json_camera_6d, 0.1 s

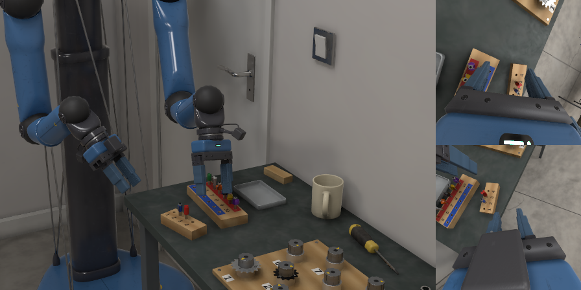R -217 94 1773, 61 79 -4, -48 32 -82, 36. L -9 110 1802, 7 100 -4, -74 2 -67, 76. Camera 1671, 1 -93 -38
{"right": {"position": [-0.217, 0.094, 1.773], "rotation": [0.634, -0.514, -0.577, -0.479, 0.325, -0.816], "gripper": 0.036}, "left": {"position": [-0.009, 0.110, 1.802], "rotation": [0.669, -0.076, -0.740, -0.741, 0.020, -0.672], "gripper": 0.076}}

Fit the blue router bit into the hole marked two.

{"done": true}
